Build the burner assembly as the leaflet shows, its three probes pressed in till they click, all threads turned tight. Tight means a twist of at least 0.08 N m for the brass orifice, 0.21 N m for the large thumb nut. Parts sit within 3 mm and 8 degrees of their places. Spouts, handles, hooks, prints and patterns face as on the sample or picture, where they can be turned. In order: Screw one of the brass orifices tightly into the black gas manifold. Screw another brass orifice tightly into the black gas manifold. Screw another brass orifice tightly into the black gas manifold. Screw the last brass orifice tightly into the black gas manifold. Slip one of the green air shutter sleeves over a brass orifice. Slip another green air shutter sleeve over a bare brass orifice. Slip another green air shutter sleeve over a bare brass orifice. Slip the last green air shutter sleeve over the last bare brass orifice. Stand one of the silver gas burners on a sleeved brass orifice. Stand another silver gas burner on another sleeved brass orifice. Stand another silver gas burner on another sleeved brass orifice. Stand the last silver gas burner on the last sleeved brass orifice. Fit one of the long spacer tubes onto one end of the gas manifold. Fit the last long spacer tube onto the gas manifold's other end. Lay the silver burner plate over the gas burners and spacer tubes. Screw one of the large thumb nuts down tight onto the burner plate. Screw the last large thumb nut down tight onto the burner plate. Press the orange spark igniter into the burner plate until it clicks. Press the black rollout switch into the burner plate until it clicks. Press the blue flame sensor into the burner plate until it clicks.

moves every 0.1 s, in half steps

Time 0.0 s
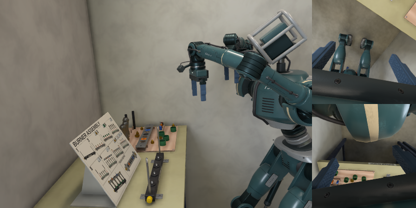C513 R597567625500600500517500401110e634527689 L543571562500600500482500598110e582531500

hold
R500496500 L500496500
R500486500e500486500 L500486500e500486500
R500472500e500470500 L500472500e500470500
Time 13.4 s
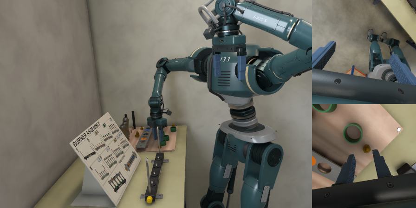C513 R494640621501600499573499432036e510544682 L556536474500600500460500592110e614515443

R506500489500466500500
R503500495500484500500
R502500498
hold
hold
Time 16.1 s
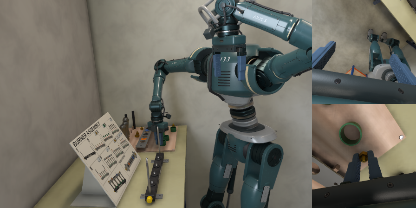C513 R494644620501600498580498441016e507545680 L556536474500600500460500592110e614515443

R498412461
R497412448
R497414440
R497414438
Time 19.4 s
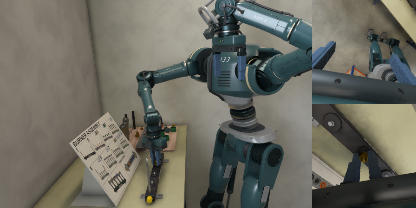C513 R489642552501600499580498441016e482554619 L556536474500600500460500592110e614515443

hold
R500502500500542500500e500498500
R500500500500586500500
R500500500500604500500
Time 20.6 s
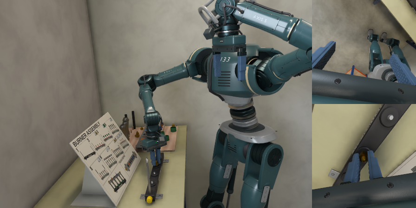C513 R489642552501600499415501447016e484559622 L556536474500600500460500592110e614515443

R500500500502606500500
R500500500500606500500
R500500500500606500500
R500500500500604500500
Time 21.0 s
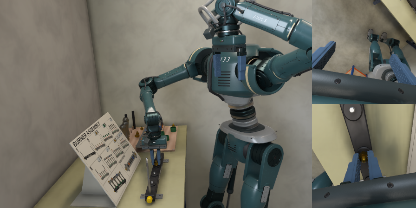C513 R489642552501600499402501521016e485563623 L556536474500600500460500592110e614515443

R500500500500604500500
R500500500500606500500
R500502500500606500500e506514501
R500502500500604500500
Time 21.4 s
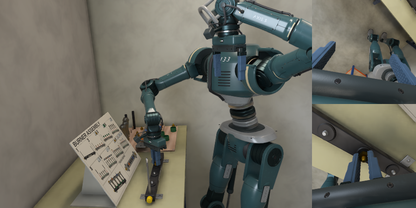C513 R489643552501600499437502578016e486567624 L556536474500600500460500592110e614515443

R500502500500604500500
R500502500500606498500
R500502500502606498500
R500502500502606500500
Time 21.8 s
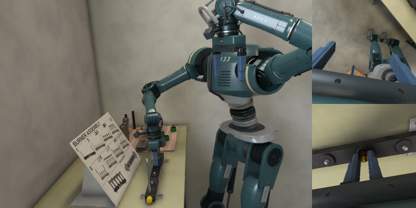C513 R489643552501600499509501600016e488571625 L556536474500600500460500592110e614515443

R500502500500600500500
R500502500500572500500
R500502500502540500510e500502498
R500502500500516500509
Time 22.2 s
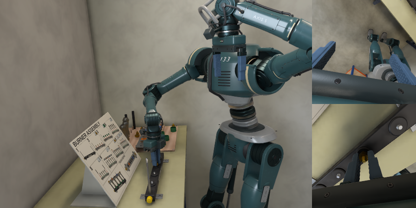C513 R489643552501600499560500580021e489574626 L556536474500600500460500592110e614515443

hold
hold
R502498500500492500500
R500498500500456500500
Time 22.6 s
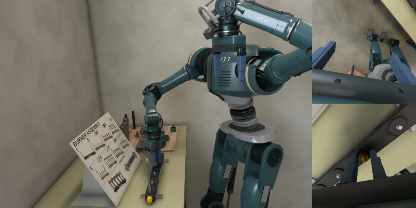C513 R489643552501600499556500583025e489574626 L556536474500600500460500592110e614515443

R498500500500416500500
R498500500500396500500
R500500500500394500500
R500500500500394500500
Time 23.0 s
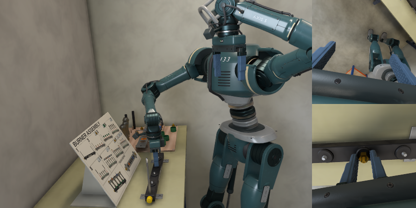C513 R489643552501600499485501599025e487570625 L556536474500600500460500592110e614515443

R500500500500392500500
R500500500500392500500
R500498500498392500500
R500498498498392500500
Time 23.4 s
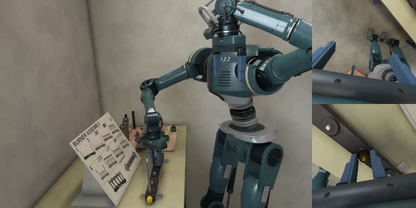C513 R489643552501600499419502558025e486567624 L556536474500600500460500592110e614515443

R500500500500392500500e492476492
R500500500500392500500
R500500500500394500500
R500500500500392500500
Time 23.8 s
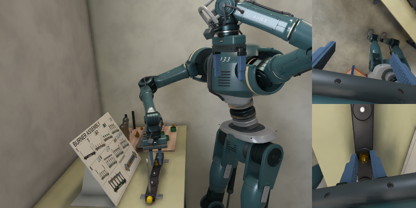C513 R489643552501600499401501483025e484562622 L556536474500600500460500592110e614515443

R500500500500392500500
R498500500500392500500
R500500500500394500500
R500500500500392500500
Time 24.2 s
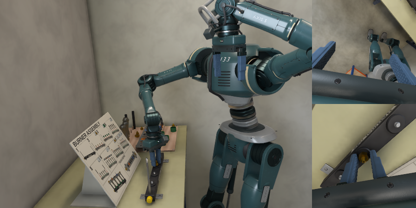C513 R489643552501600499443500418025e484559621 L556536474500600500460500592110e614515443

R500500500500392498500
R500500500500392498500
R500500500500394500500
R500500500498392500500e496480491
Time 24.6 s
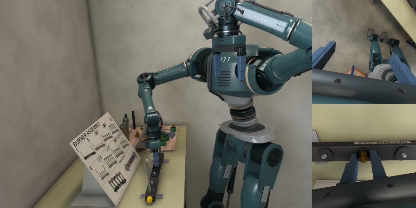C513 R489643552501600499518499402025e483556620 L556536474500600500460500592110e614515443

R500500500500392500500
R498498500500392500500
R500500500500392500500
R500500500500394500500
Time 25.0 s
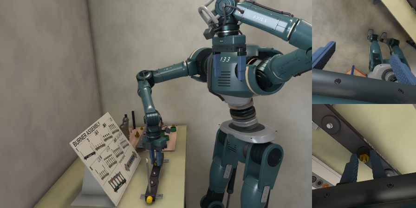C513 R489643552501600500583499444025e482553618 L556536474500600500460500592110e614515443

R502500500500398500500
R500500500500426500500
R500500500500458500475
R500500500500484500500
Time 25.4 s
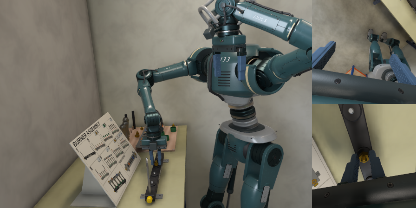C513 R489643552501600500599499487018e482552617 L556536474500600500460500592110e614515443

hold
hold
hold
hold
R500500500500544500500
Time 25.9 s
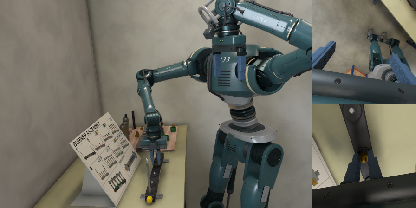C513 R489643552501600500599499484016e482552617 L556536474500600500460500592110e614515443

R500500500500588500500
R500500500500606500500
R500500500500606500500
R500500500500608500500e501508504
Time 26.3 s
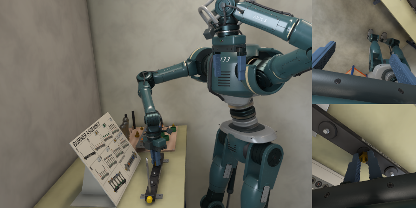C513 R489643552501600499560499420016e482554619 L556536474500600500460500592110e614515443

R500500500500608500500
R500500500500608500500
R500500500500608500500
R500500500500608500500
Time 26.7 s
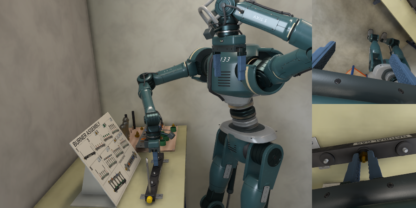C513 R489643552501600499485499401016e483557620 L556536474500600500460500592110e614515443

R500500500500608500500
R500500500500606500500
R500500500500606500500e503512503
R500500498500608500500
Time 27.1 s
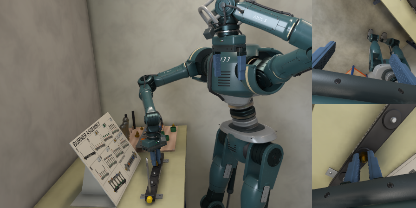C513 R489643552501600499419500441016e484560622 L556536474500600500461500592110e614515443

R500500498500608500500
R500500498500608500500
R500500500500608500500
R500500500500608500500e503512503
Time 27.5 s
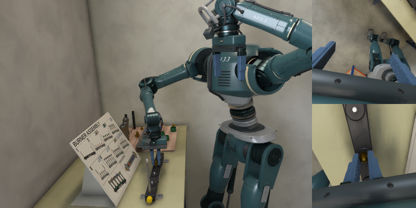C513 R489643552501600499401501516016e485563623 L556536474500600500460500592110e614515443

R500500498500608500500
R500500498500608500500
R500500500500606498500
R500500500500606498500
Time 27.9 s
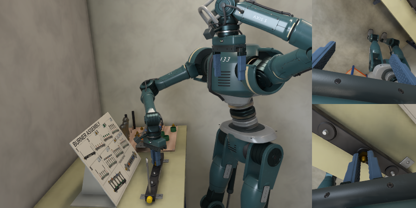C513 R489643552501600499442502581016e486567624 L556536474500600500460500592110e614515443

R500500500500608500500
R500500500500608500500
R500502500502608500500e508518502
R500502500502608500500
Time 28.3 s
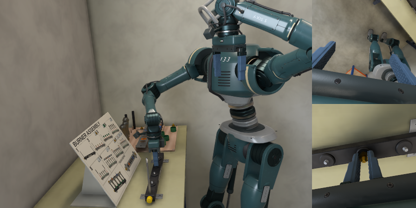C513 R489643552501600499518501598016e488571625 L556536474500600500460500592110e614515443

R500502500500602498500
R500502500500574498500
R500500500502542500510
R500500500500516500509
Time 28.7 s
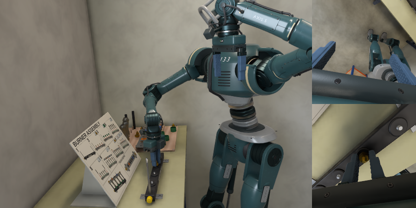C513 R489643552500600500560500580026e489574626 L556536474500600500460500592110e614515443

hold
hold
R500500500500492500500
R500500500500456500500
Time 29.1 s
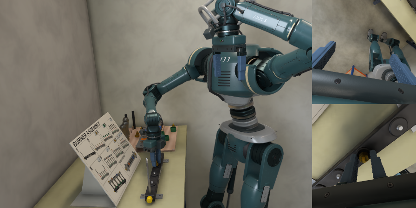C513 R489643552501600499556500583025e489574626 L556536474500600500460500592110e614515443

R500500500500416500500e489478494
R500500500500396500500
R500500500500394500500
R500500500500392500500
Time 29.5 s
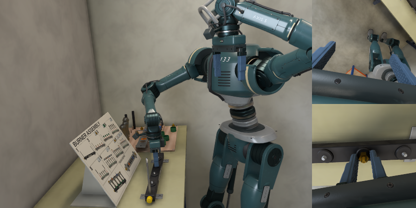C513 R489643552501600499484501599025e487570625 L556536474500600500460500592110e614515443

R500500500500392500500
R500500500500394500500
R500500500498392500500
R500500500498392500500
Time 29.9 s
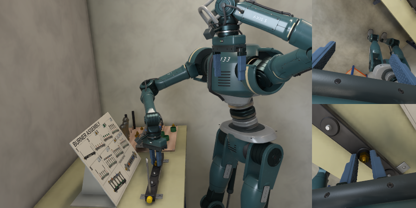C513 R489643552501600499425501566025e486566624 L556536474500600500460500592110e614515443

R500500500500392500500
R500500500500394500500e492476490
R500500500500394500500
R498500500500392500500
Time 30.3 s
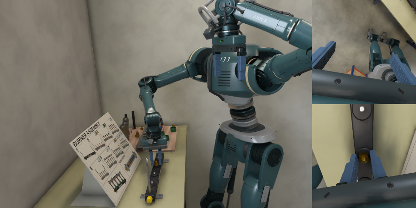C513 R489643552501600499401501483025e484562622 L556536474500600500460500592110e614515443

R500500500500392500500
R500498500500392500500
R500498500500392500500
R500500500500394500500
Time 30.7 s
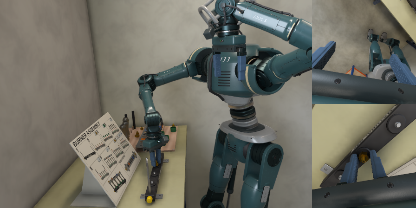C513 R489643552501600499443500418025e483559621 L556536474500600500460500592110e614515443

R500500500500394498500
R500500500500392498500
R500500500498392500500
R500500500500394500500
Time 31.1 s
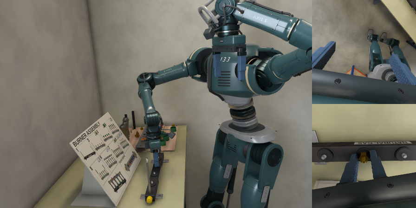C513 R489643552502600499518499402025e483556620 L556536474500600500460500592110e614515443

R500500500500392500500
R498500500500392500500e497480487
R500500500500392500500
R500500500500394500500
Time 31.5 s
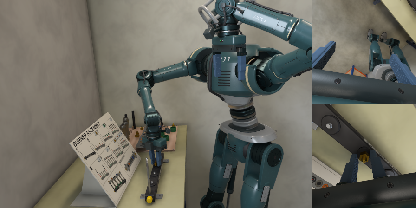C513 R489643552501600499583499444025e482553618 L556536474500600500460500592110e614515443

R502500500500398500500
R500500500500426500500
R498500500500460500500
R500500500500484500500
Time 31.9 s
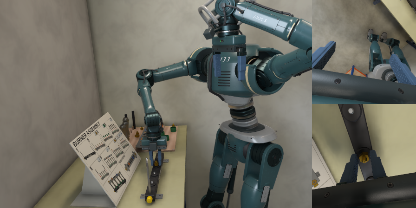C513 R489643552501600500599499487025e482551617 L556536474500600500460500592110e614515443

hold
R500500500
R500500500500500500475
hold
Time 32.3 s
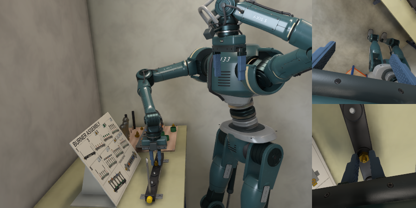C513 R489643552501600500599499488018e482551617 L556536474500600500460500592110e614515443

R500500500
hold
hold
hold
R500500500500544500500
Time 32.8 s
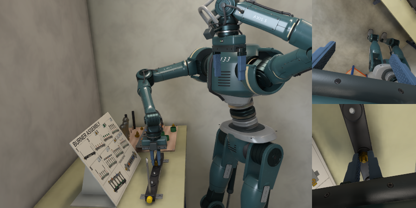C513 R489643552501600500599499485016e482551617 L556536474500600500460500592110e614515443

R500500500500588500500
R500500500500606500500
R500500500500608500500
R500500500500608500500
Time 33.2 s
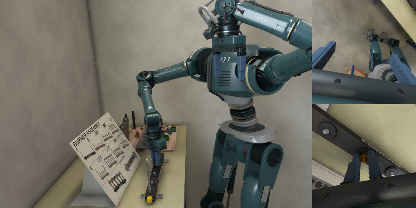C513 R489643552501600499560499420016e482554618 L556536474500600500460500592110e614515443

R500500500500608500500
R500500500500608500500e501508504
R500500500500606500500
R500500500500608500500
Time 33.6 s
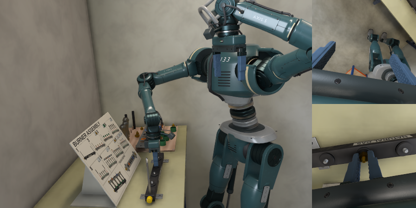C513 R489643552501600499485499401016e483556620 L556536474500600500460500592110e614515443

R500500500500608500500
R500500500500608500500
R500500500500608500500
R500500500500606500500
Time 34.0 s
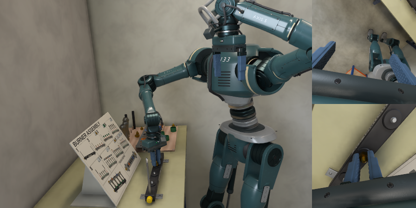C513 R489643552501600499419500441016e484560622 L556536474500600500460500592110e614515443

R500500500500608500500
R500500500500608500500e503510503
R500500500500608500500
R500500500500606500500
